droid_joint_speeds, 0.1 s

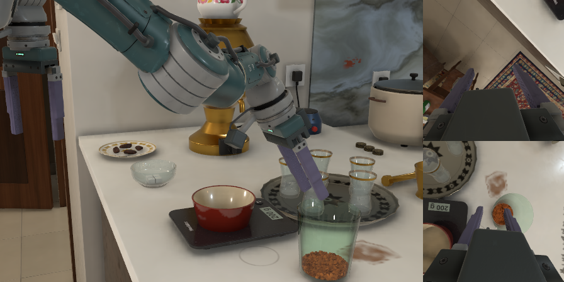R joints 24 40 -20 74 19 -75 51, 402 -438 130, 27 -39 -88, -70 -70 10, 42. L joints 68 11 -85 110 70 -97 97, 242 -1 219, 0 0 -100, 0 -100 0, 80. Torso joints 846. Camera -350 -593 419, 88 40 -27, 41 -91 1

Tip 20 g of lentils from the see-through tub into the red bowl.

[0.05, -0.16, -0.07, -0.49, -0.10, 0.40, -0.04, 0.48, 0.00, 0.00, 0.00, 0.00, 0.00, 0.00, 0.00, 0.00, 0.000]
